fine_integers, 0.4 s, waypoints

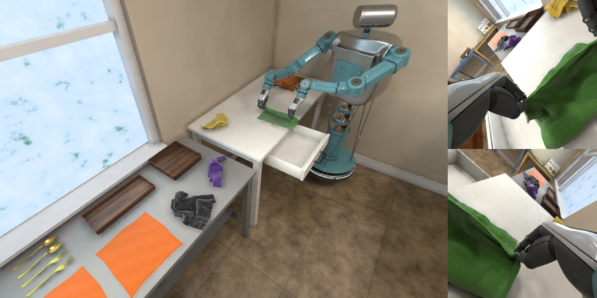R 620 -276 867, -8 -1 -100, 97 21 -9, 0, tips 16 43 123, 22 53 126, 3 49 123. L 551 -55 877, -9 -2 -100, -97 -21 9, 0, tips 17 -47 121, 21 -56 125, 4 -53 123. Base. Camera 1653 844 1759, -39 -65 -65, -84 55 -4
61997,-27621,86744,-19383,-23980,991,0,1574,4319,12279,2184,5258,12597,287,4858,12342,55141,-5546,87708,23846,-19327,-827,0,1660,-4695,12147,2066,-5613,12496,365,-5293,12288,0,0,0

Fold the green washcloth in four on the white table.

64143,-27025,84961,-19059,-23958,1416,0,2043,7738,10261,1800,2367,10993,491,3949,11813,57558,-4825,85507,23786,-18945,-1129,1,2014,-7689,10286,1943,-3042,11161,446,-4518,11838,1,12,-1
